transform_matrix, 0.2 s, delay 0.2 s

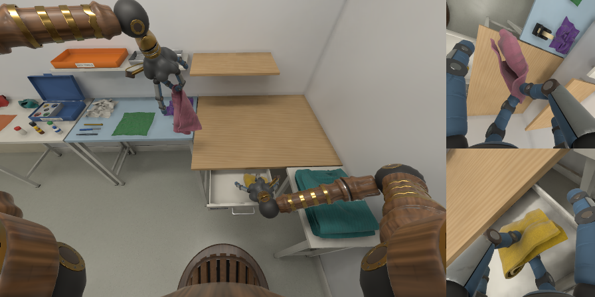R 535 -194 788, 73 -3 -69, -69 -6 -72, 8, tips 0 -11 178, 116 0 177, -2 16 180, -116 0 177. L 743 203 1263, 36 -12 -93, 35 94 1, 0, tips 0 11 176, 116 0 177, 1 -9 175, -115 0 177. Base. Head 0 52. Camera 112 0 1658, 61 0 -79, 0 -100 0
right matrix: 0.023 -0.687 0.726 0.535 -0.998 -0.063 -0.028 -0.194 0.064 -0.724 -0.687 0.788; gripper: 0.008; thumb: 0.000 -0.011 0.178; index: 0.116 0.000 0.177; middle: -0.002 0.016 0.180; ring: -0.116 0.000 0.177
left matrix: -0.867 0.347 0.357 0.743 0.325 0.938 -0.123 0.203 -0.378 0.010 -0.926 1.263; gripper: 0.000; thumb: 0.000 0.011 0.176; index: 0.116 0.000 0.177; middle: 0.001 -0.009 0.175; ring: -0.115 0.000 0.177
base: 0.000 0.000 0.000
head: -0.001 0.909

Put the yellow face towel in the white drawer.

right matrix: 0.023 -0.699 0.715 0.535 -0.996 -0.074 -0.040 -0.194 0.081 -0.711 -0.698 0.777; gripper: 0.000; thumb: 0.000 0.016 0.159; middle: 0.000 -0.026 0.148; ring: -0.116 0.000 0.176
left matrix: -0.867 0.347 0.357 0.744 0.325 0.938 -0.123 0.203 -0.378 0.009 -0.926 1.263; gripper: 0.001; thumb: 0.000 -0.010 0.161; middle: 0.000 0.021 0.152
head: 0.000 0.909
